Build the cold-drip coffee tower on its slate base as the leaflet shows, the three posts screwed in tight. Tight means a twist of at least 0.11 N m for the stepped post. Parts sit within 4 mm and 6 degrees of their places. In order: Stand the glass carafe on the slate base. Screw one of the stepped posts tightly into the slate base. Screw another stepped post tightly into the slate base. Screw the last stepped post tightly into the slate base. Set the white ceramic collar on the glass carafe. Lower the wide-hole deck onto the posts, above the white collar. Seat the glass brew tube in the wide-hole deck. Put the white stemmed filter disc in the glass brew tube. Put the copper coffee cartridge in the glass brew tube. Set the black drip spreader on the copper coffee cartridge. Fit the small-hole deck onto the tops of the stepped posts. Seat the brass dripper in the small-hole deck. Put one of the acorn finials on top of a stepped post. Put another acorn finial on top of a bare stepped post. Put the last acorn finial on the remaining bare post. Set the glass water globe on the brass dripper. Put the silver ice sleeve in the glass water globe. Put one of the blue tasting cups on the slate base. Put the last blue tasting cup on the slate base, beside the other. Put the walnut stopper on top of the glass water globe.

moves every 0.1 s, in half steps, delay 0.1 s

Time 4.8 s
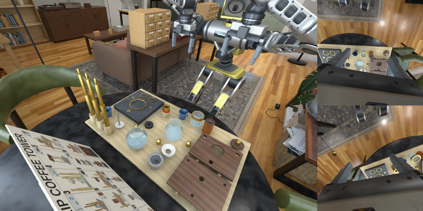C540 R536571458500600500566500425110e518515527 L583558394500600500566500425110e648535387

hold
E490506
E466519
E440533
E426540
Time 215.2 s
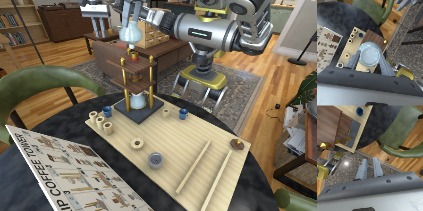C540 R435553436500600500400500497017e449526501 L477531399469594515544501590055e556504364

L501530517
L501520504500502500500
hold
hold
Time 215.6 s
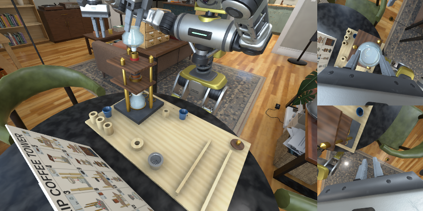C540 R435553436500600500400500497017e449526501 L477536403470594516548500588055e555505363

L500502497
L500504497
L502508499
L502512499
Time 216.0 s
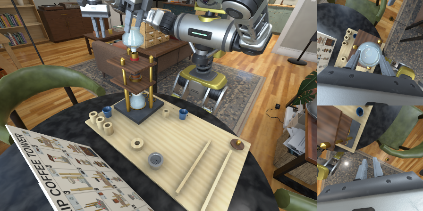C540 R435553436500600500400500497017e449526501 L478537403470594516548500588055e556506362

L502518499
L500520500
L500520500
L500518500
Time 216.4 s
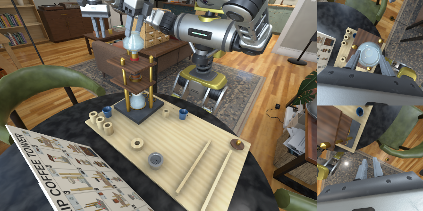C540 R435553436500600500400500497017e449526501 L478541403470594516547500588055e556508361

L500510500
hold
hold
L500502500500500500514
L500502500500500500511
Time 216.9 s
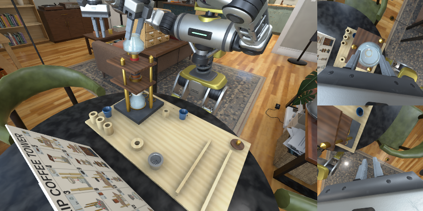C540 R435553436500600500400500497017e449526501 L478543403470594516548500588055e556508360

hold
hold
L502490499
L504472499
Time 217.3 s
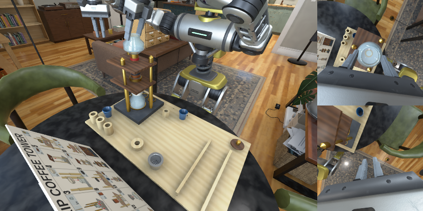C540 R435553436500600500400500497017e449526501 L478543403470594516548500588066e556508360

L509458492500502500500
L517456483499506498500
L527468460497512500500
L539488434497520500500
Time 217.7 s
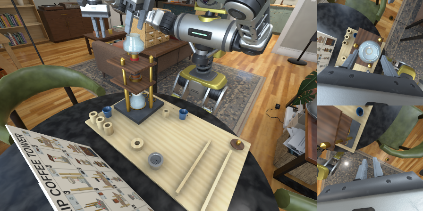C540 R435553436500600500400500497017e449526501 L480535400470594517550500586066e559505359

L547518415497520500507
L546546405497514500500
L538570404496500498500
L530586408497486497500
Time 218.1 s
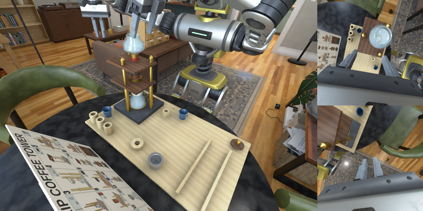C540 R435553436500600500400500497017e449526501 L490540382472594518560503580073e570513346

L523596414499472498500
L516602419500462500500
L513604422500458500500e543542470
L513604422502456499500e539540475
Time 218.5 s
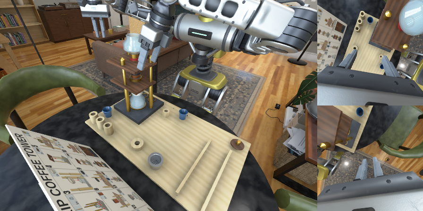C540 R435553436500600500400500497017e449526501 L494561364470595511541503591073e580523338

L516602419503456500500e539542478
L519602417501458502500e539542481
L522600417501462502500
L525596414500466500500
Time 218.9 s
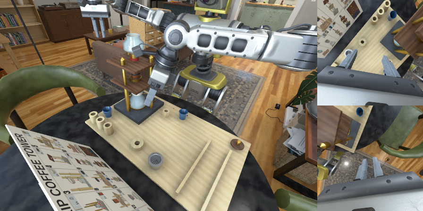C540 R435553436500600500400500497017e449526501 L498583346467594502510501599073e588532334

L527596413500468500500
L525596414501472502500
L523596424500476503500
L516590438500480503500
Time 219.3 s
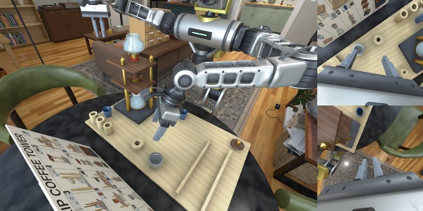C540 R435553436500600500400500497017e449526501 L503604328467594496488500599073e593543332

L508576460500488500500
L501558479500494500500
L496536493
hold
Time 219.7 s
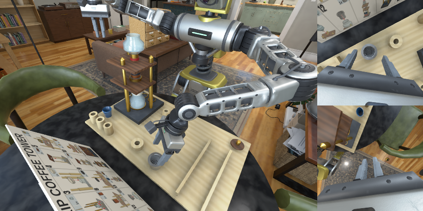C540 R435553436500600500400500497017e449526501 L505619320467594494480500598073e592549333

L499502498
hold
hold
L497514500
L494528499498500501500
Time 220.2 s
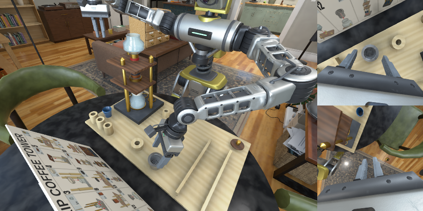C540 R435553436500600500400500497017e449526501 L504620320467594493480500598073e591550333

L494534499
L496528501e491506502
L497516500
hold
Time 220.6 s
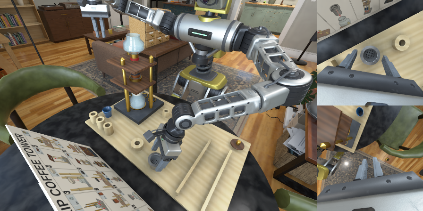C540 R435553436500600500400500497017e449526501 L503627320466594493480500598073e590552333

hold
hold
L500500500500500500478
hold
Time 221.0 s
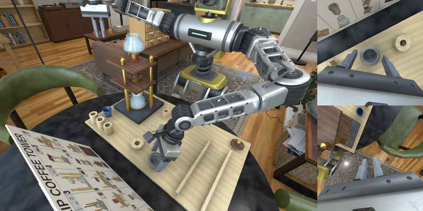C540 R435553436500600500400500497017e449526501 L503627320466594493480500598058e590552333

hold
L500500500
L500496500
L500478500500500500490
L498452504
L494422521500502500500
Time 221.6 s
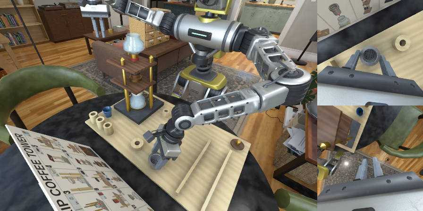C540 R435553436500600500400500497017e449526501 L503624320466594493480501598057e590550333

L489400540
L485388557502504499500
L481388568502506499500
L477388573500508500500
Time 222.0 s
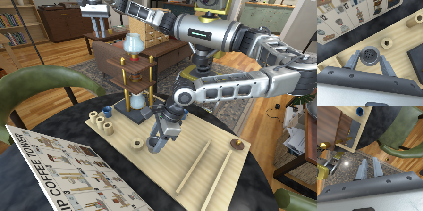C540 R435553436500600500400500497017e449526501 L501602329466594494482500598057e590539333

L477388576500508500500e478440511
L477388576502508499500e469438515
L475390577502510499500e467440520
L477390576500512500500
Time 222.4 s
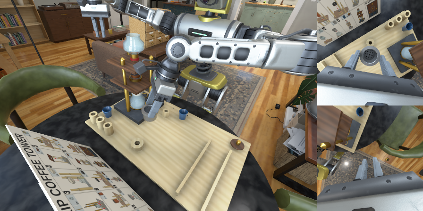C540 R435553436500600500400500497017e449526501 L496578346466594496488500599057e585526336

L477386573500514500500
L478386570500516500500
L478386570500518500500
L476386572500520500500
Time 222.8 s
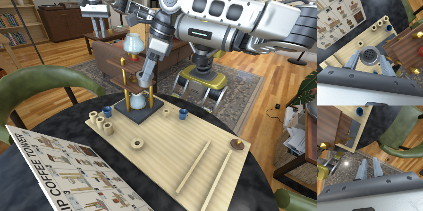C540 R435553436500600500400500497017e448526501 L491554361466594499499500600057e577515342

L476388574500522500500
L474396581500528500500
L470406592501534502500
L466432603501538502500
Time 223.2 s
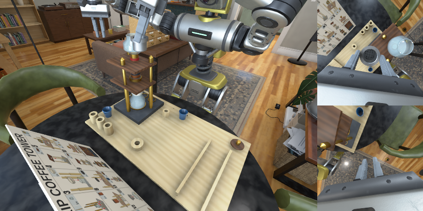C540 R435553436500600500400500497017e448526501 L486531378467594506518500598057e566505354

L464462610500540500500
L469498598500536500500
L477522576501528502500
L487534541501516502500
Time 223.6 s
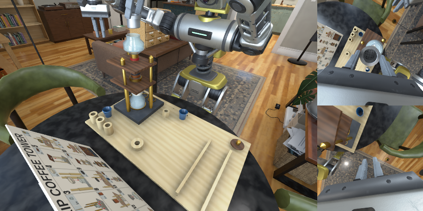C540 R435553436500600500400500497017e449526501 L479525400470594514543500590057e555503365

L496532517
L500520503500502500500
hold
hold
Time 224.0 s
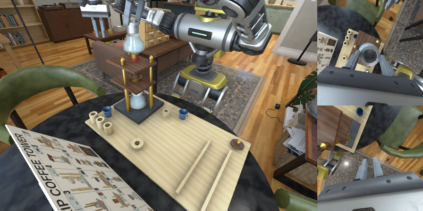C540 R435553436500600500400500497017e449526501 L478531403470594516548500588057e554506364

hold
L499500498
L499504498
L500510500
L500512500
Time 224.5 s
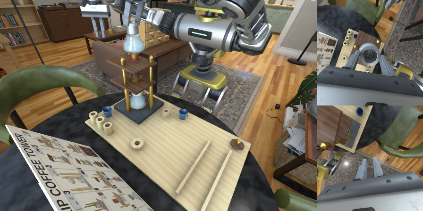C540 R435553436500600500400500497017e449526501 L478532403470594516548500588057e554506364

L500514500
L500514500
hold
L500502500
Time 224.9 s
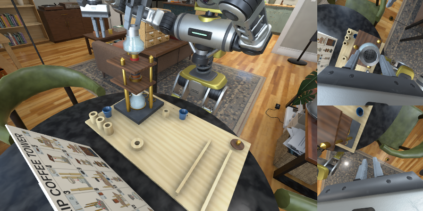C540 R435553436500600500400500497017e449526501 L478534403470594516548500588057e554507363

hold
hold
L500512500
L500522500
L500528500
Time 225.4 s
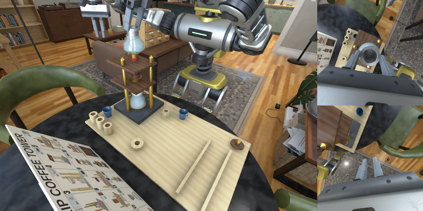C540 R435553436500600500400500497017e449526501 L478537403470594516548500588057e554508362

L500526500
L500516500
hold
hold
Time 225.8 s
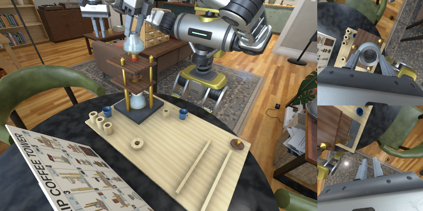C540 R435553436500600500400500497017e449526501 L478540403470594516548500588057e554510361

hold
L500502500500500500514
L500502500500500500511
hold
hold
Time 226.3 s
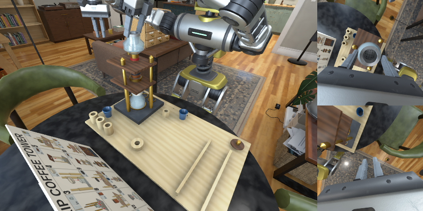C540 R435553436500600500400500497017e449526501 L478540403470594516548500588068e554510360

L502488499
L506470498
L515462493499498498500
L531466485497494497500
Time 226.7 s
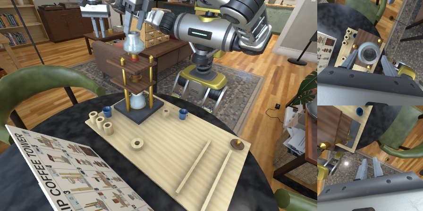C540 R435553436500600500400500497017e449526501 L479535403470594516548500588068e555507361

L555486473496492493500e536482478
L582516464494494487500e554492458
L598552461492508481493
L603584467489528480500
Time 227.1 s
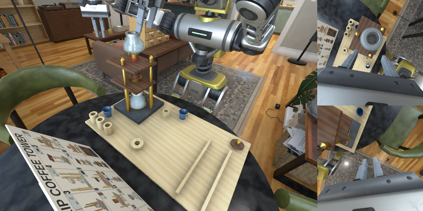C540 R435553436500600500400500497017e449526501 L495538396478597511546500589063e565506353

L596606475486544480500
L585618484485554479500
L576626489483558480500
L569628492480554482500
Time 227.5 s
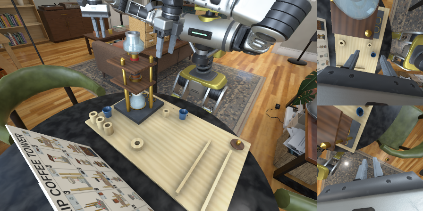C540 R435553436500600500400500497017e449526501 L514562392495600505575501566061e571518343

L563628492479544484500e497542487
L560628492476536483500
L558630491474526485500
L555630491473518486500
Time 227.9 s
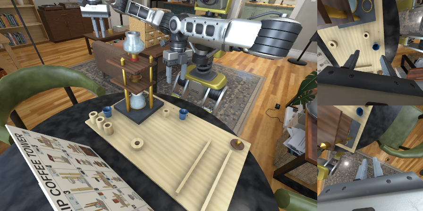C540 R435553436500600500400500497017e449526501 L527590390506599487590500543061e569527342

L552624491474512488500
L546614490475508489500
L534594490481504492500
L519570492490502498500
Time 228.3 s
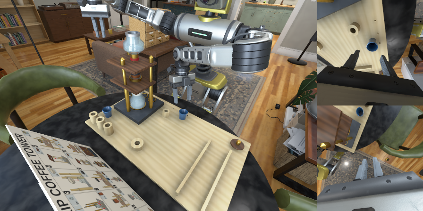C540 R435553436500600500400500497017e449526501 L536615388512594470593499537061e561538344

L508542494497500500500
hold
L500502500
hold
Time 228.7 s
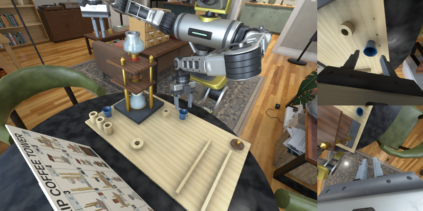C540 R435553436500600500400500497017e449526501 L537620387513594468593500536061e560541345

hold
L500514497
L502528496497500500500
L502534496
L502528496500500500500
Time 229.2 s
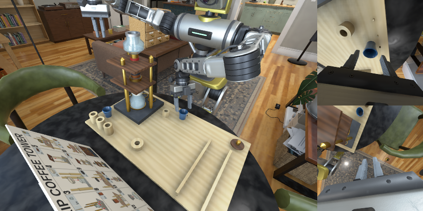C540 R435553436500600500400500497017e449526501 L538624386513594467593500536061e560544345

L500516497
L500506500
hold
hold
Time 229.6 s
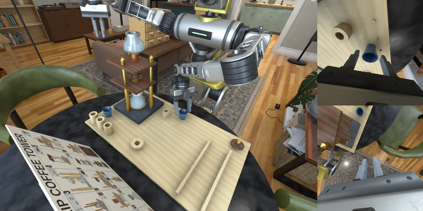C540 R435553436500600500400500497017e449526501 L538627386513594468593500537061e560545345

L500500500500500500478
hold
hold
hold
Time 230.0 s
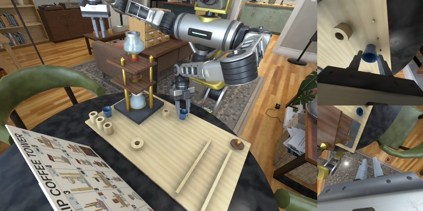C540 R435553436500600500400500497017e449526501 L538627386513594468593500537044e560545345

L500496500500500500492
L498476501
L494452505e498462501
L474428522
L452416539500506500500
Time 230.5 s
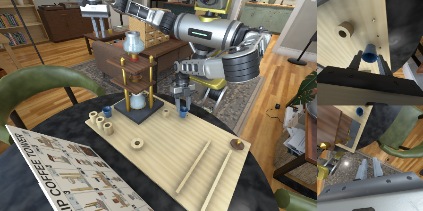C540 R435553436500600500400500497017e449526501 L537620387513594468593500537044e559539346

L430428553500520500500
L416452559500534500500
L413476558500544500500
L416494556500552500500
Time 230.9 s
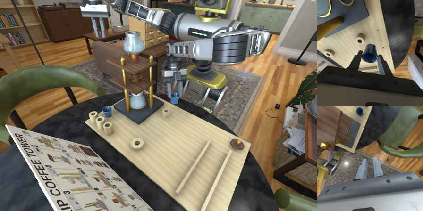C540 R435553436500600500400500497017e449526501 L521607398507594466598500520044e547534357

L418510552501558502500
L423520551501560502500
L430532547500562503500
L441542541500558503500
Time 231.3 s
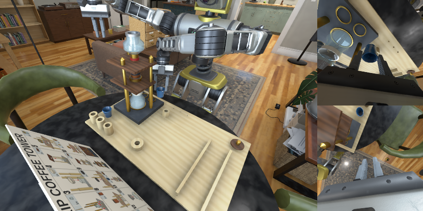C540 R435553436500600500400500497017e448526501 L504609410493594466597499478044e539536368

L459546529500542500500
L477542513500524500500
L491526505
hold
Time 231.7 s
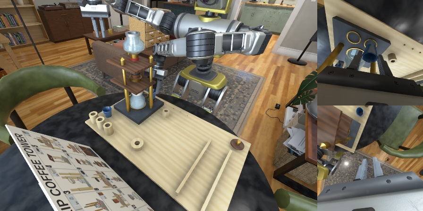C540 R435553436500600500400500497017e449526501 L497618415484594469588499453044e536540372

hold
hold
L502504499
L503506500
L503510500
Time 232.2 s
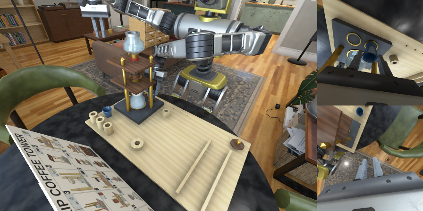C540 R435553436500600500400500497017e449526501 L497619415484594469588500453044e536541372

L500512500e502522493
L500514500e505526491
L500512500e503526495
L500508500500500500500
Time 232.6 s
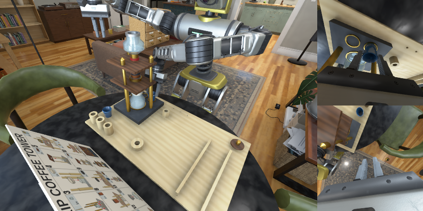C540 R435553436500600500400500497017e448525501 L497621415484594470588500453044e537545371

L500502500
hold
hold
R499522486493494501500 L500502500500500500514
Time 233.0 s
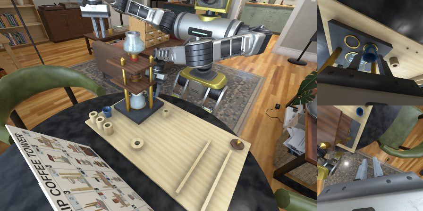C540 R435553436500600500400500497017e449525501 L497622415484594469588500453044e537546371

R497548471484484500540 L500500500500500500511
R496578454471472496540 L500484503
R498600437458460493540 L504464505
R500614430451456494510 L511460504503490500500
